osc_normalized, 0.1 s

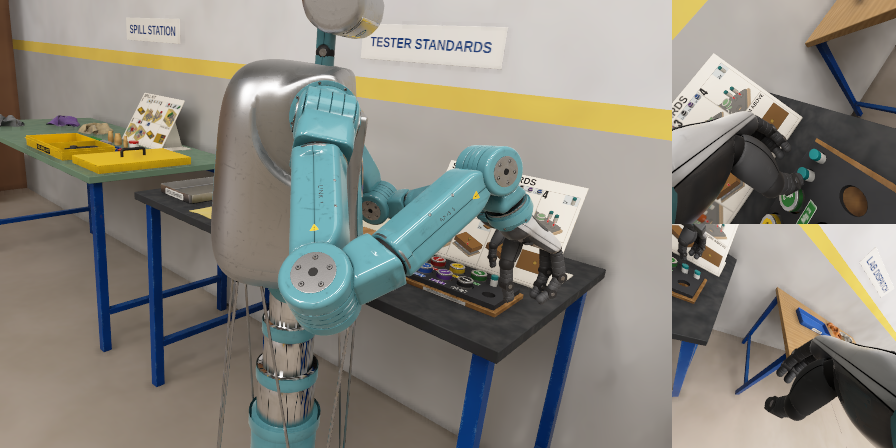R 363 -358 223, 0 0 -100, 98 20 0, 34, tips 15 23 125, 21 71 126, 4 72 125. L 515 120 97, -1 5 -100, -87 -48 -2, 34, tips 15 -22 124, 21 -72 125, 4 -71 125. Base. Camera 15 -1093 548, 6 95 -30, 100 -4 8

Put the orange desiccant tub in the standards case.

[0.000, 0.000, 0.000, 0.000, 0.000, 0.000, 0.29, 0.000, 0.000, 0.000, 0.000, 0.000, 0.000, 0.000, 0.000, 0.000, -0.010, 0.012, 0.020, 0.007, 0.000, -0.007, 0.24, -0.001, 0.017, 0.000, 0.000, -0.019, 0.000, 0.000, -0.022, 0.000, 0.000, 0.000, 0.000]
